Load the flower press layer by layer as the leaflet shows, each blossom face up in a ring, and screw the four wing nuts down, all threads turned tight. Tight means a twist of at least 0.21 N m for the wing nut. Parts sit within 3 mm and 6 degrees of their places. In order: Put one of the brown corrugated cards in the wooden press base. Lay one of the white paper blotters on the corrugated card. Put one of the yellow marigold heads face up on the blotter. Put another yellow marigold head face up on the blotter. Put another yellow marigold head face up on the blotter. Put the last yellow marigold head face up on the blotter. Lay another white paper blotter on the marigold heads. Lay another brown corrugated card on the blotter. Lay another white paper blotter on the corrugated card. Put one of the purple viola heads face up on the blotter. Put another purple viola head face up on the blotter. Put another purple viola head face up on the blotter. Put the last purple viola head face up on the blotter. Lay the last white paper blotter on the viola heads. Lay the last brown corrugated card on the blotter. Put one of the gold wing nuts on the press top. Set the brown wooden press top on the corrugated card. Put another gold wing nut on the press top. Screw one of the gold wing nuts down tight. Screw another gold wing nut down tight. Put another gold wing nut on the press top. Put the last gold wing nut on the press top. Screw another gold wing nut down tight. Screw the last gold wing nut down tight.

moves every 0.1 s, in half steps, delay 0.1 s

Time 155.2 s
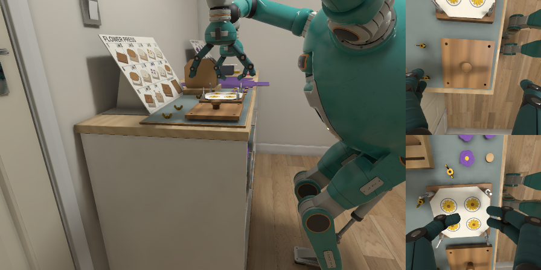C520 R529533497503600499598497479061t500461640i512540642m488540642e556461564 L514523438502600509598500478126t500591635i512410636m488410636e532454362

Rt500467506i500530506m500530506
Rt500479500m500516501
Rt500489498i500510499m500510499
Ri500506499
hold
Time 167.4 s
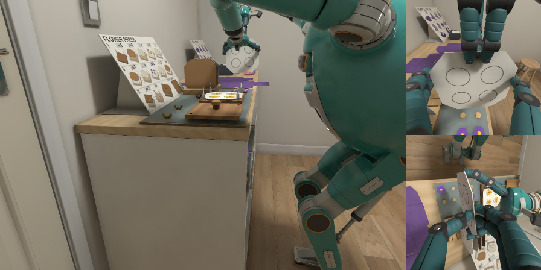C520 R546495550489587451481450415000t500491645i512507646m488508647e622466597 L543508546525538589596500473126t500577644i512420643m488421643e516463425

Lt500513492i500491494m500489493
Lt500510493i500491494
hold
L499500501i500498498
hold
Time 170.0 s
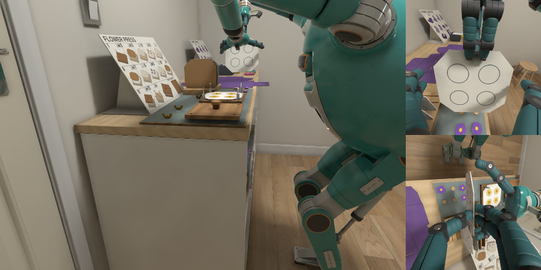C520 R546495550489587451480450416000t500491645i512508646m488507647e622466597 L543507544525534591596497474126t500591635i512410636m488411637e517459424

L504506515e506498520
L503504508
hold
hold
hold
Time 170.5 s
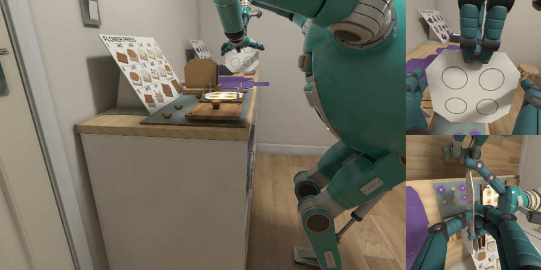C520 R546495550489587451480450416000t500491645i512508646m488507647e622466597 L544508547525533591597497475126t500591635i512410636m488411637e518459427

Lt500493505i500507505m500508506
Lt500489508i500511508m500512508
Lt500489507i500511507m500513508
Li500506504m500506504
Lt500499501i500501500m500502501
Lt500498501m500503501
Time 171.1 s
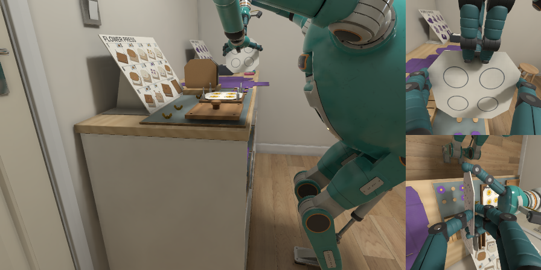C520 R546495550489587451480450416000t500491645i512508646m488506647e622466597 L544508547525533591597497475126t500584641i512417642m488418643e518459427

hold
Lt500497501
Li500502501
hold
hold
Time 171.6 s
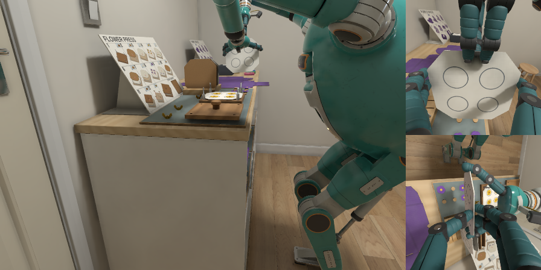C520 R546495550489587451480450416000t500491646i512508647m488507647e622466597 L544508547525533591597497475126t500584640i512417641m488418642e518459427

Rt500501500i500499500m500498499
Rt500501500i500499500m500499500
Rt500498500i500502500m500502500
Rt500497500i500503500m500503500
Rt500496500i500504500m500504500
Rt500496500i500504500m500507500
Rm500505500
Rt500498500i500502500
hold
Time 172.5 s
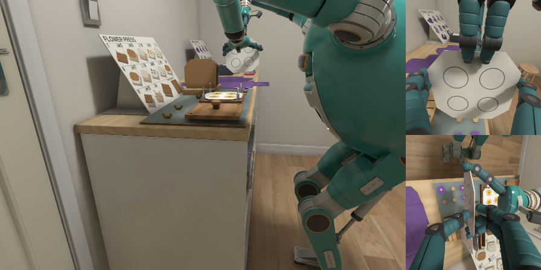C520 R546495550489587451480450416011t500485645i512513647m488514647e622466597 L544508547525533591597497475126t500584640i512417641m488418642e518459427

hold
R499496501503500500500 L499502499
R496486501507500498500 L499508496
R484478499523500494500 L495514482493500502500
R469474489542500491500 L488518463482500505500
R447482477554500488500 L478520440469498509500
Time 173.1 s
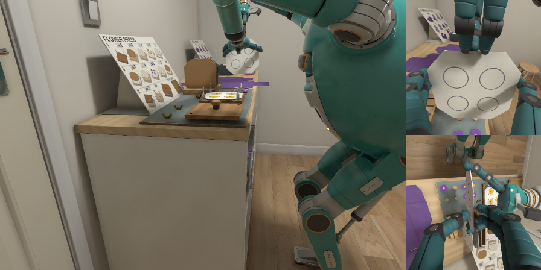C520 R544492551492592462479461410011t500485645i512514647m488514647e613461595 L543510544525537590597497475126t500584640i512417641m488418642e517459423

R427496466556500488500e372438451 L471520418456498513500
R412514462545500491500e375446440 L467518404446500515500
R403530462527500495500e390468441 L465520396439500516500
R396540466511500497500 L463522400438500518500
R392544468503500500500 L458528409435500518500
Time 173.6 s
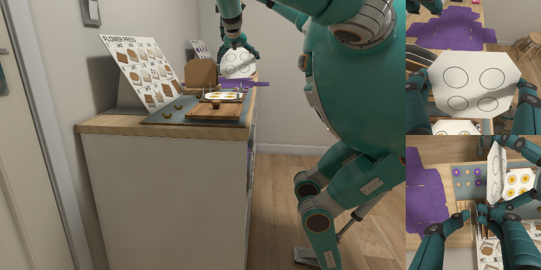C520 R522495542500600500478500403011t500485645i512514647m488514647e580450580 L534517519516575564597499478126t500584640i512417641m488418642e518452410

R396546469 L452538420434502517500e519468529
R410542472 L451546433435502515500e518478551
R432532478 L455550445442502514500t500496502m500502501e514492561
R456522488 L465548461452500512500e511502561
R477512495 L477540478466500509500e508506552
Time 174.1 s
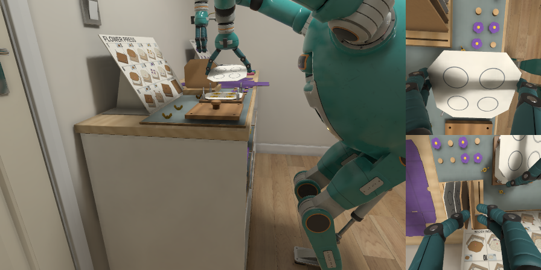C520 R498505534501600500478500403011t500485645i512514647m488514647e563454568 L522529499504599513597499477126t500584640i512417641m488418642e522449422

R493506499 L490528490480500506500
L497516497492500503500
hold
hold
hold
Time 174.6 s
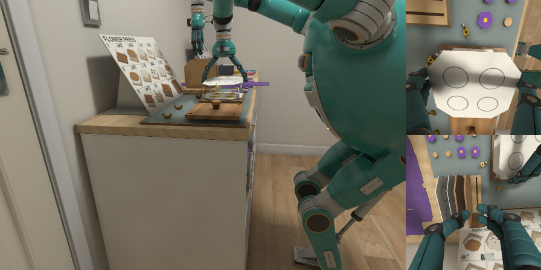C520 R497506534500600500477500403011t500485645i512514647m488514647e562454568 L519534496500600500597500477126t500584640i512417641m488418642e522450427

hold
L500500500
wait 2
R502508510 L499506501496502501500
R505516518 L497512500492502503500
R505524518501500501500 L497522500489502503500
R502526513 L499532501490502504500
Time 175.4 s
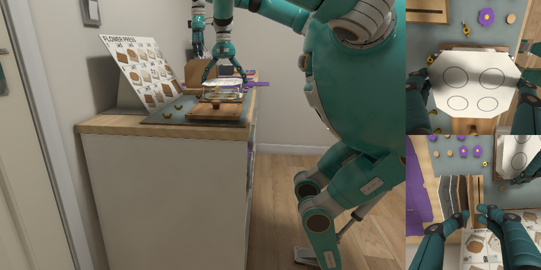C520 R497509537500600500477500403011t500485645i512514647m488514647e564456570 L519536496499600495597500476126t500584640i512417641m488418642e523451430

R500524503 L500540500
R499518496 L500540500
R498514493 L501532499
R500510494 L501522499
L500510500
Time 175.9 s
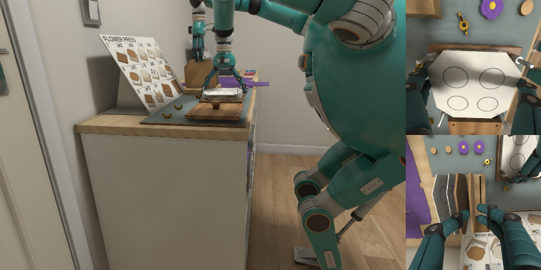C520 R497514536500600500478500403011t500485645i512514647m488514647e563457571 L519545496497600493597501476126t500584640i512417641m488418642e521455433

R500500497
hold
L500500500499500499500
hold
L500500500500500500500
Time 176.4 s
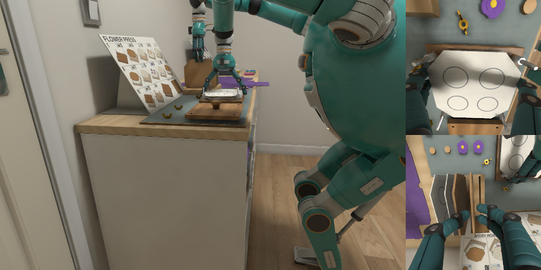C520 R497514536500600500477500403011t500485645i512514647m488514647e563457571 L519546496498600492597500476126t500584640i512417641m488418642e521456434

Rt500504500i500496500m500495500 Lt500497502i500501501m500501501
R500502500t500505500i500495500m500494500 Lt500499500m500501500
R500506500t500505500i500495500m500494499e501496499 Lt500501499i500500499m500500499
Rt500505500i500495500m500494499 Lt500503498i500498498m500498498
Rt500505500i500495500m500495500 Lt500504498i500496497m500496498
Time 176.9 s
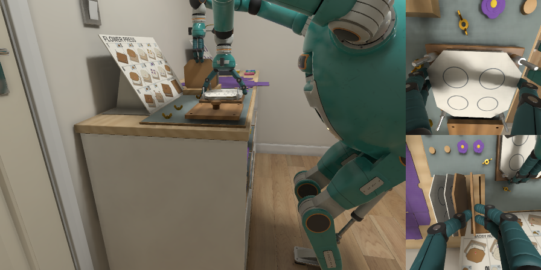C520 R497515536500600500477500403001t500490646i512509647m488508647e563457571 L519546496498600493597501476126t500585639i512416640m488417641e521456433

Rt500502499i500499499m500498499 Lt500505497i500495497m500495497
Rt500503498i500498498m500497498 L500498500t500504497i500496497m500494495
L500484500i500497498e507484498
Ri500498499m500498499 L500466500501500499500m500497498
L507440498510500498500t500501499
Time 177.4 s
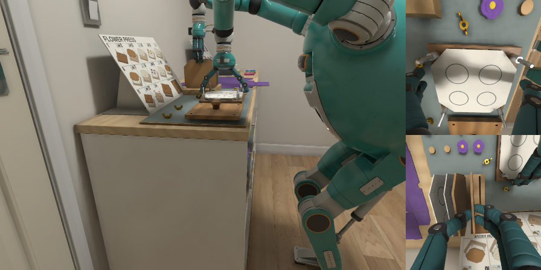C520 R497515536500600500478500403000t500490646i512508646m488508647e563457571 L519542496498600493597500476126t500590636i512411637m488410636e522453433

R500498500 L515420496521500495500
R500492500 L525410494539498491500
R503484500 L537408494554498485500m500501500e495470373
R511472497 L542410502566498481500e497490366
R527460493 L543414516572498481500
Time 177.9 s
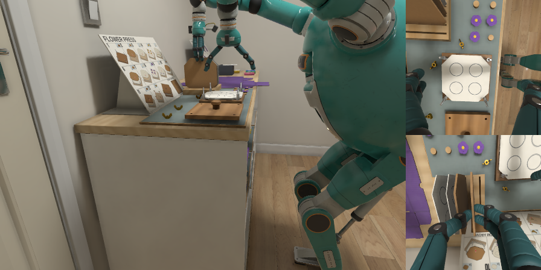C520 R498511536499600500478500403001t500491645i512508646m488508647e564456571 L527518497508594534597500477126t500591635i512411637m488410636e522445405

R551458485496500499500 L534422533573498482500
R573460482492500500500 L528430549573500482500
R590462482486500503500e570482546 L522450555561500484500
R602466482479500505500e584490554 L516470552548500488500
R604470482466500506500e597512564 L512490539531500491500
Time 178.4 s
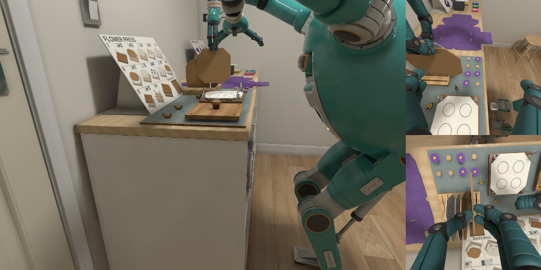C520 R519500531497599490478490403000t500491645i512508646m488508647e580451581 L535501510518557580597500478126t500591635i512411637m488410636e518455390

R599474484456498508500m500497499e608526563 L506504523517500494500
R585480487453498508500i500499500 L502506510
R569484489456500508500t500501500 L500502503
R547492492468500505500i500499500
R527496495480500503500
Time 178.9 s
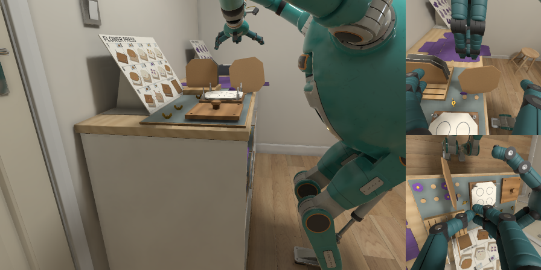C520 R540495527489589455480454413000t500494644i512506646m488505646e606459594 L536501513520551584597500477126t500591635i512411637m488410636e517457391

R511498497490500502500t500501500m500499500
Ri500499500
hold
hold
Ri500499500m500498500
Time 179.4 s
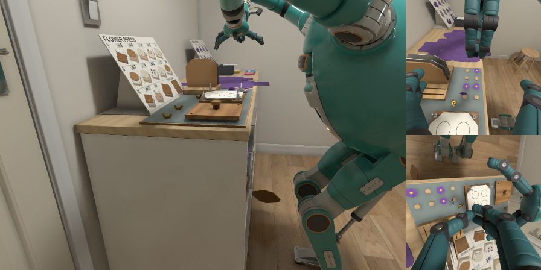C520 R541495526488587452481450415000t500494645i512506646m488505646e609461595 L536502513520551584597499478126t500591635i512411637m488410636e517457391

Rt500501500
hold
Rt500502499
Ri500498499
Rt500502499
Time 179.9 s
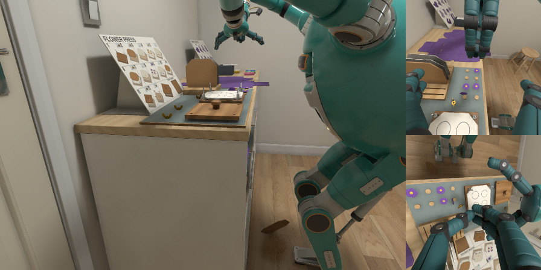C520 R541495526489587452481450415000t500494645i512505646m488504646e608461595 L536502513520551584597499478126t500591635i512411637m488410636e517457391

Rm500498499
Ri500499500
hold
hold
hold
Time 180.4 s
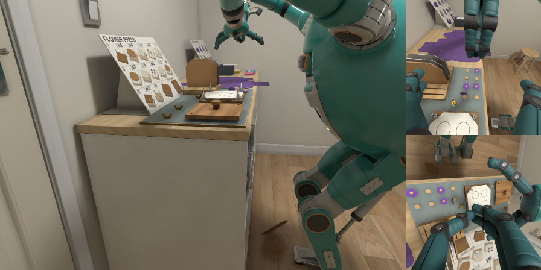C520 R541495526489587452481450415000t500494645i512505646m488504646e608461595 L536502513520551584597499477126t500591635i512411637m488410636e517457391

hold
Rt500499500i500501500m500501500 L497494489
Rt500491501i500509501m500509501 L494486472
R500502500503498500500t500482501i500517501m500517501 L491478446492500503500
R501502501508496500500t500481500i500519500m500520500 L488478427482500505500e525486440
R501506504523488497500t500487500 L487488412468500508500
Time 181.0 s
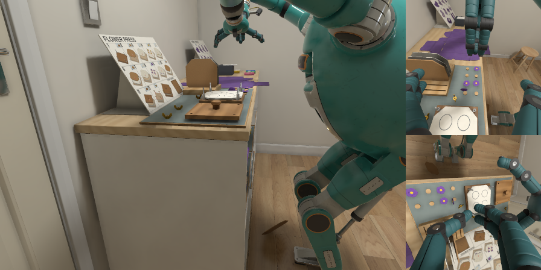C520 R541495527489588453482452414016t500482646i512516647m488515647e608460594 L534498504519554582598500478126t500591635i512411637m488410636e520457381

R502512507538480495500 L490498404453500511500
R499524510551468496500 L490508398444500512500
R499534510555458498500 L490516395438502515500e530456490
R494552506547444501500e439480471 L491520397435502515500e524456504
R489568500531432502500e449496478 L493518398435500515500e519460512
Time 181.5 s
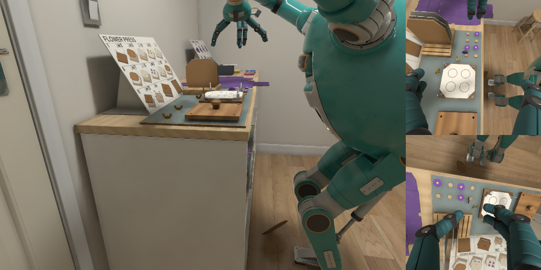C520 R541502530499599490508490401036t500473646i512526646m488526646e592454588 L531500476511587548597500477126t500591635i512411637m488410636e528447374

R484582493516426501500e457514489 L492518405439500514500
R483592489501428499500 L492518417445500514500e499488518
R486590489494440497500 L495514439458500509500e492498520
R489582489491456494500 L495510462472500506500
R493570490490472490500 L498504482485500504500
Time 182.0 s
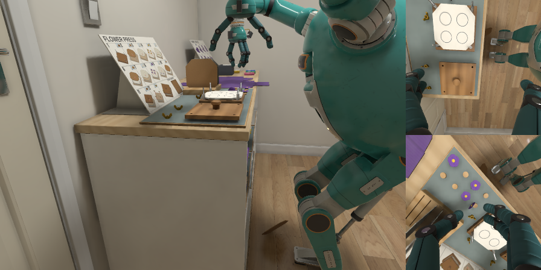C520 R537525528503600498565497424036t500473646i512526646m488526646e582461587 L529505454501600504598500478126t500591635i512411637m488410636e529443378

R497558492490482490500 L500502494
R497542494491490494500
R499528496493496496500
R500514497497498497500
hold
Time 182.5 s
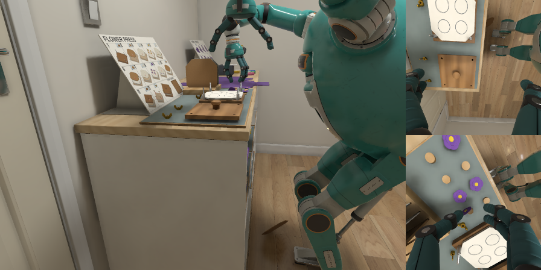C520 R536537526510599491574486434036t500473646i512526646m488526646e578467587 L529505452500600499598500478126t500591635i512411637m488410636e529443378

hold
hold
hold
R500510500
R500520497
R500526497
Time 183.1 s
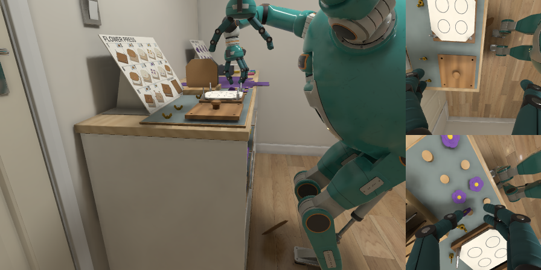C520 R536540525510599491574486434036t500473646i512526646m488526646e577468587 L529505452500600499598500478126t500591635i512411637m488410636e529443378

R500526497
R501522496
R500514494
R500506492e493494493
R501502490
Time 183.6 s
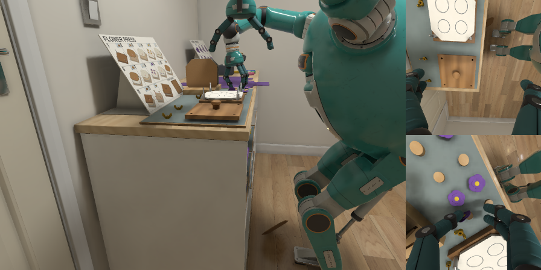C520 R536545524510599491574486434036t500473646i512526646m488526646e575469586 L529505452500600499597500478126t500591635i512411637m488410636e529443378

R501500490
R501500490
R503500491
R503500491
R501500490
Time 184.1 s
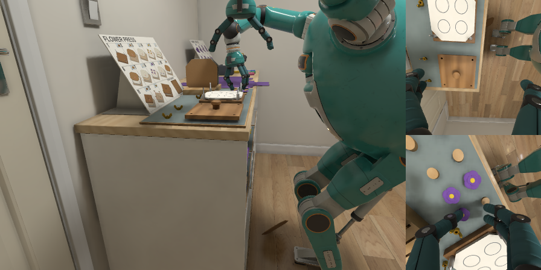C520 R537545521510599491574486434036t500473646i512526646m488526646e574469585 L529505452500600499598500478126t500591635i512411637m488410636e529443378

R501500490
R500494494
R497486500
R490486507504492507500
R485490510509482511500
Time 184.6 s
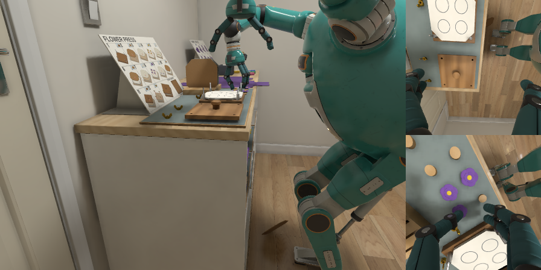C520 R536542521508599493576489435036t500473646i512526646m488526646e574468584 L529505452500600499598500478126t500591635i512411637m488410636e529443378

R482494510512476514500
R480496509512478514500
R487498504506486508500
hold
hold
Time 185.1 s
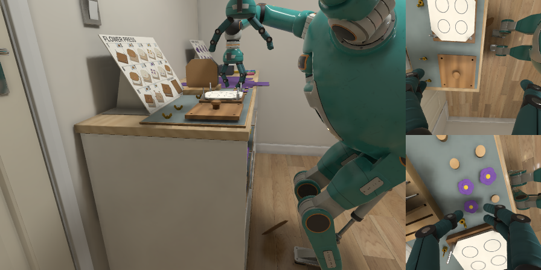C520 R532542523500600500585500447036t500473646i512526646m488526646e573467583 L529505452500600499598500478126t500591635i512411637m488410636e529443378

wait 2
R497508511491500486500
R495518520484500473500
R493524518485502475500
R496524510490500485500
R500520503496500493500
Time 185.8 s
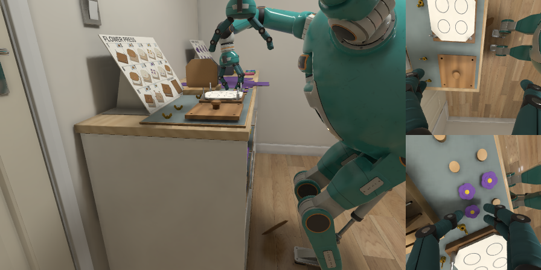C520 R532545526516598491583482448036t500473646i512526646m488526646e572472584 L529505452500600499598500478126t500591635i512411637m488410636e529443378

R504512496
R506506494500500500500
R507502493
R506500494
R504498496e499490496
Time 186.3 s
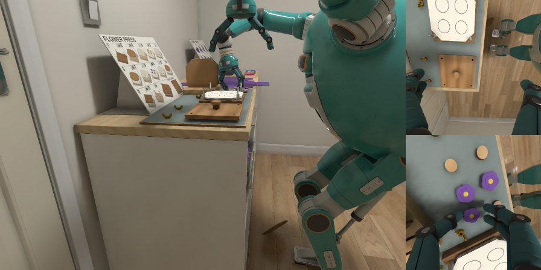C520 R533548525517598489583480448036t500473646i512526646m488526646e572472584 L529505452500600499598500478126t500591635i512411637m488410636e529443378

R499486501
R497470506
R512448514504494507500
R533430521507486515500
R553418529510478521500
